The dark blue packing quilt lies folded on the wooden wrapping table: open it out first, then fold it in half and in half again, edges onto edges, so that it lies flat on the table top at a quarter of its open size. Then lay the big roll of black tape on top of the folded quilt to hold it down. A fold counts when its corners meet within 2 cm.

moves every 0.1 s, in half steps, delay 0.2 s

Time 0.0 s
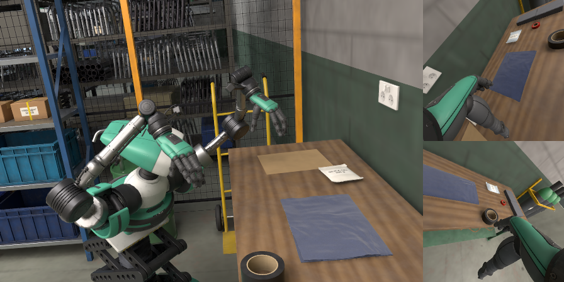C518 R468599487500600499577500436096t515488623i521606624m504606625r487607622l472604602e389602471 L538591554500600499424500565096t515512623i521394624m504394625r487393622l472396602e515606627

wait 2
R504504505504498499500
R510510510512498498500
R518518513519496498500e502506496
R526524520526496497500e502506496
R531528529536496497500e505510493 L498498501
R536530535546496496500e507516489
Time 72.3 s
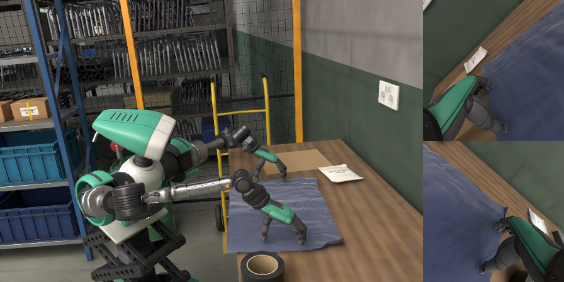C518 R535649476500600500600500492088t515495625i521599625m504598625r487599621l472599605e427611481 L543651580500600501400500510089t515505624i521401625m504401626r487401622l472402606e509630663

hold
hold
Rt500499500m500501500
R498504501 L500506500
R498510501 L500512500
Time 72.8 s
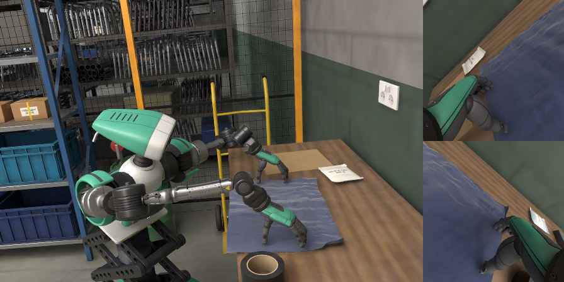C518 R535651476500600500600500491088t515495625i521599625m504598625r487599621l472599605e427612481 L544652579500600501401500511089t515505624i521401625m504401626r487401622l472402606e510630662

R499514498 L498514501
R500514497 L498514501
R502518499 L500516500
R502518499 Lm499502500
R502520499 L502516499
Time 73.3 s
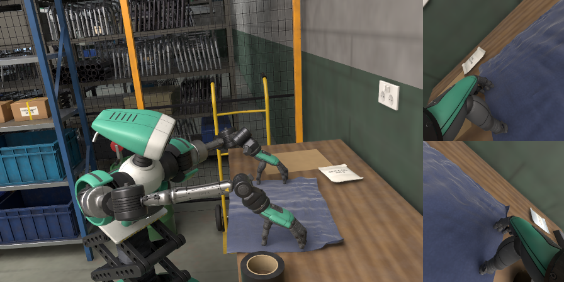C518 R535652476501600500600499492090t515494625i521599625m504599625r487599621l472599605e427613480 L544653579501600500401501511089t515505624i521401625m505400625r487401622l472403606e509631663

Rt501501500m500499501
R502522499 Lm499503501
L502518499i500501500
Rm499499502
Lt500500501m499504502
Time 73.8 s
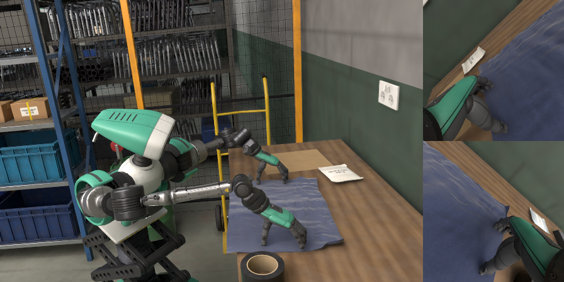C518 R535652476502600500600498491090t515494624i521599625m504599624r487599621l472599605e427613480 L544653579501600500401501511089t515505624i521401625m504400624r487401622l472402606e509631663

Rt501502500
Lt501499501
R502522499 Lm500504501
Lt501501500i500499501m500503501r500499500l500498499
R502522499501502504500 L501518502
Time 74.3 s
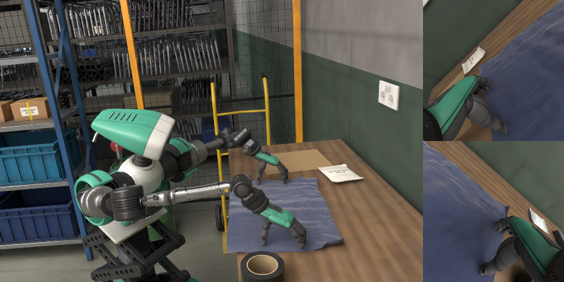C518 R535652476502600500600498492090t515494624i521599625m504599625r487599621l472599605e426613480 L544653579501600500401501511088t514505625i521402625m503401625r487401622l472402606e509631663

Rt501505501i500497500m500496501r500497500l500502499 Lt501500499i500503500m500504500r500502500l500501500
R502520499503500503500t501508502i500497501m500498501r500494500l500498501 L502516499t500498500i500502500m500501500r500505500l500503501
Rt501514502i500494501m500496500r500494500l500495503 Lt500487502i500506501m500503500
R503522497t501520502i500492501m500494500 L502516499t501474502i500513502m500508501r500505500l499501500
Rt502523501i500491501m500493500 Lt501472501i500514501m500509500
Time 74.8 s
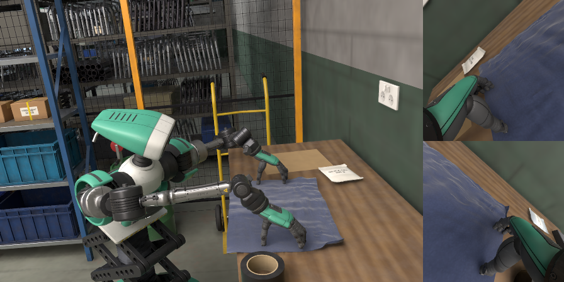C518 R535652476503600500600497491089t514494624i521597625m504599625r487598621l472600605e426613479 L544653579501600500401501511088t515505625i521402626m504402625r487402622l473404606e509631663

R504522499t502527500i500489501m500493501r500498500l500498501 L504518499t502476500i500512501
Rt502525498i500490500m500493500r500497500l500499501 Lt502481498i500509499m500504499r500503500l499499500
Rt502522497i500489499m500493500r500495500l500497501 Lt502484497i500509499m500505500r500505500l500501500
R506524498t502516497i500489498m500491499r500492500l500493501 L506518498t502486497i500510499m500507500r500507500l500503500
Rt501506498i500489498m500490499r500487500l500488501 Lt502490497i500513498m500513500r500511500l500509500
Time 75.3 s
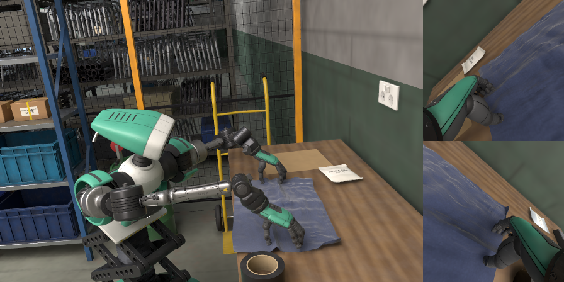C518 R534652476501600500600499491057t514516625i521585627m504591625r487591621l472592608e426613480 L544652579500600500401500511055t514483626i521414627m504411625r487408622l473410609e509631663

R500522497500500503500t500501500m500491500r500488500l499491500 Lt501496498m500511499r500511500l499508500
Rt499495501i500496500m500495501r500494500l500496500 L500516500t500504500i500506499m500506500r500506500
Rt499486502i500504501m500502501r500503500l500504500 Lt499514502i500495501m500496501r500498500l500498501
Rt499480502i500509501m500506501r500508500l500507500 Lt499520502i500489501m500491501r500493500l500494500
Rt499480502i500510501m500506501 Lt499520502i500488501m500491501l501495500
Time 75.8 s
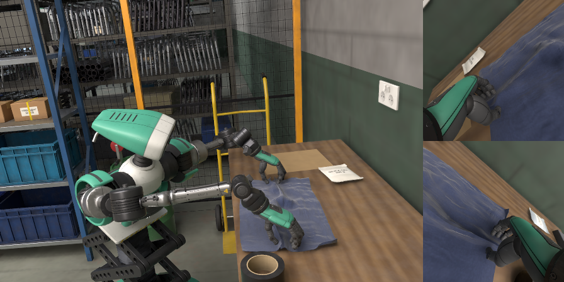C518 R535652476503600500600497491032t516530622i521575625m504579624r487577621l472580609e426613479 L544653579502600500401502511030t516471622i521426624m504424624r487422622l472419609e509631663

Rt499481501i500509500m500505501 Lt500518500i501490500m500493500l500497500
Rt499483501m500504501 Lt500515500i501493500m500495500
R502522499t500485500i500502499 Lt501512500
Rt500497501i500498500m500499501r500498500l500497500 Lt501501501i500501500m500501501r500502500l500502500
Rt501505500i500499500m500500501r500496500l500495500 L502518499t501492500i500503500r500505500l500505500
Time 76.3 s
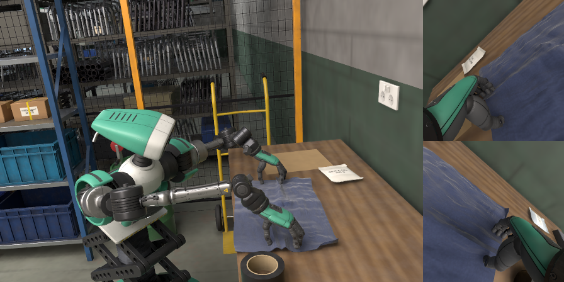C518 R535652476502600500600498491060t514510624i521586626m504584625r487585621l472587609e426613480 L544653579501600500401501511063t514492624i521415625m504414625r487415622l472412609e509631663

Rt501517499i500495500m500497500 Lt501480499i500509500m500505500
Rt502527498i500490500m500495500 Lt502470497i500513499m500507499
R504524499t502530496i500488499m500493499 Lt502471496i500514499m500508499r500502500l500502500
Rt502526495i500487498m500490499r500495500l500496500 Lt502478496i500514499m500509500r500506500l500506500
Rt501516496i500488498m500490499r500492500l500493500 Lt501492498m500508500r500508500l500508500
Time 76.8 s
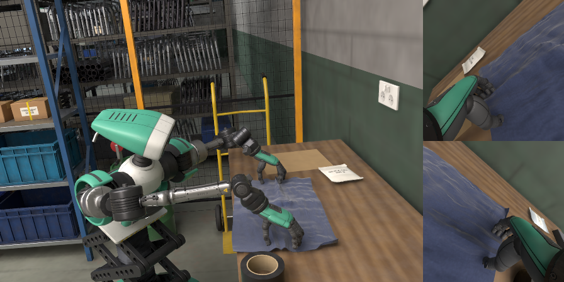C518 R534652476502600500600498491053t514514624i521581625m504583625r487581621l472582609e426613480 L544653579501600500401501511049t514482624i521420625m504417625r487419622l472417610e509631663

Rt500504500i500492500m500492500r500490500l500491500 L500518500t500501501r500509500l500509500
Rt499497502r500492500l500492500 Lt500505502m500503500r500507500l500507500
R499522498t499493503i500499501m500498501r500493500l500494500 L500518500t499507502i500502500r500503500l500503500
Rt499494502i500500501m500498501r500495500l500495500 Lt499510502i500498501m500499501r500498500l500498500
Rt499494502i500501501r500496500 L500520500t499512502i500495501m500498501r500495500l500495500
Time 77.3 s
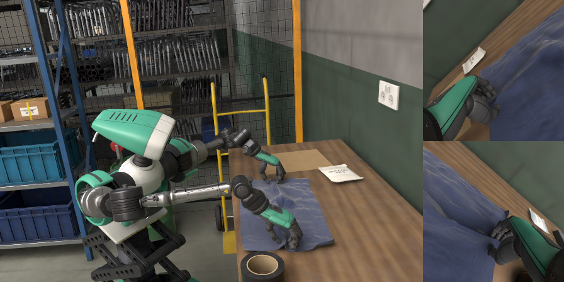C518 R535652476503600500600497491017t516537621i521569624m504570623r487571621l472573609e426613479 L544653579502600499401502510022t516466622i521431624m504428624r487429622l472428610e509631663

R500524497t499493502m500499501l500497500 Lt499512502m500497501
R500526497t499493502 Lt500512502i500494501
Rm500499501 L502520499t500507502i500498501m500501501r500502500l500502500
Rt500492502i500502501m500500501r500501500l500501500 Lt500501501i500499501m500500501r500506500l500505500
R500526497t500491502m500501501r500504500l500504500 Lt501493499i500503500m500501500
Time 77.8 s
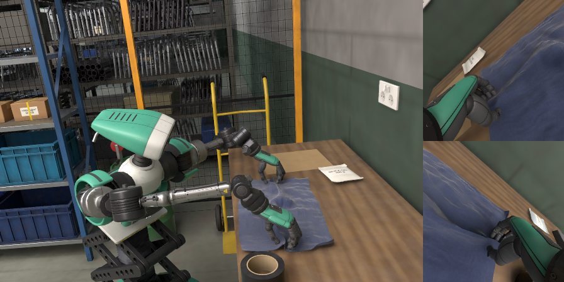C518 R535652476504600500600496491020t516533622i521568624m504569624r487565621l472567609e426613479 L544653579502600500401502511031t515474623i521429624m504427624r487426622l472424610e509631663

Rt499490502r500506500l501506500 L502518499t501487497i500506499m500503499
R500524497t499494502i500499501m500499501r500502500l501503500 Lt502484496i500508498m500504499l501502500
Rt500498501m500500501r500497500l500497500 L502518499t502482495i500511498m500506499r500501500
Rt500504500i500497500m500499500 L502518499m500505500r500502500l500503500
Rt501509498i500495498m500497499r500496500l500496500 Lt500493498r500503500
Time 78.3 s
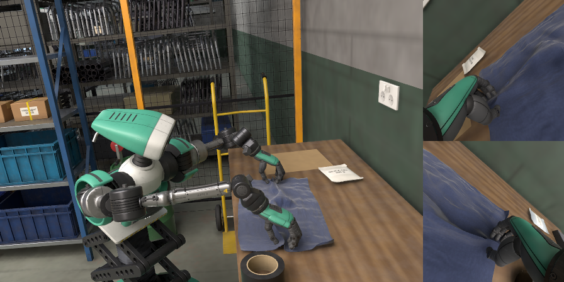C518 R535652476503600500600497491024t515530623i521568625m504570625r487570622l473572609e426613479 L544653579502600500401502511019t516465621i521432624m504430624r487432622l472429610e509631663

R500524497t501510498i500494498l500498500 L502518499t500495498i499506499m500503500r500504500l500504500
Rt501515495i500491498m500495499r500498500l500498500 Lt500495499m500503500
Rt501514495i500491498 L500520500t500493498i500507499m500503500r500503500l500503499
R500522497t501512495i500492498m500496500r500498500l500498500 Lt500491497i500508499m500504500
Rt501510496i500493498r500498500l500498500 Lt500490496m500504500r500502500l500502500
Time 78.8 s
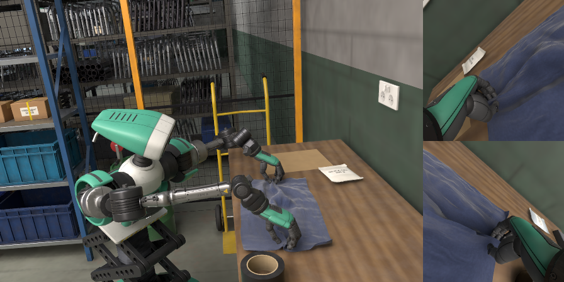C518 R535652476503600500600497491009t517540621i521563623m504565623r487565622l472567609e426613479 L544653579502600500401502511006t517458620i521438623m504435623r487436622l472434610e509631663

R500524497t501510496 Lt500489496i500509498l500502500
Rt501511496i499492498m500496500r500498500l500498500 Lm500504500r500502500
Lt500488495i500509498m500504499l500502500
Lm500505499r500502500
Rt501512495i500491498m500495499r500499500l500499500 L502518499t500488495i499509498
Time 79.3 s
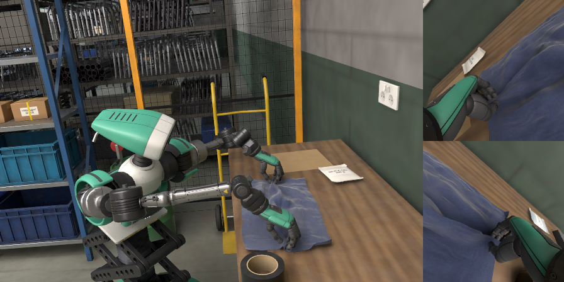C518 R535652476504600500600497491004t517543620i521561623m504564623r487562621l472564609e426613479 L544653579502600499401502511003t517456620i521439623m504437624r487438622l472437609e509631663

Rr500499500 L502520499i499510497l500501500
Rl500499500 Lt500487495r500501500l500501500
Ri500490498r500499500l500499500 Lm501505499r500502500
Rt501513495i499490497m501497500r500499500l500499500 Ll500501500
Rl500499500
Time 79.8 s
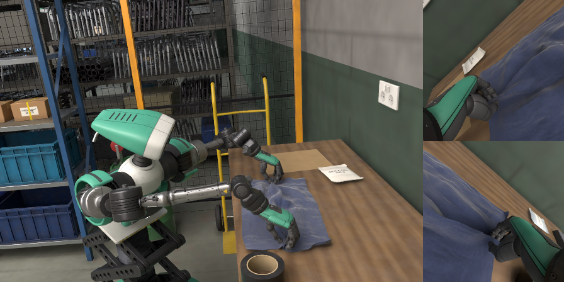C518 R535652476504600500600496491002t517544620i521561624m504561623r488560621l472562609e426613479 L544653579502600499401502511003t517456621i521440624m504438624r487440622l472439609e509631663

Ri499489497m500496500r500498500l500498500 Lt500487494
Rt501514494m500496499
hold
Rr500499500
R501518494i500488497l500499500 L501512502
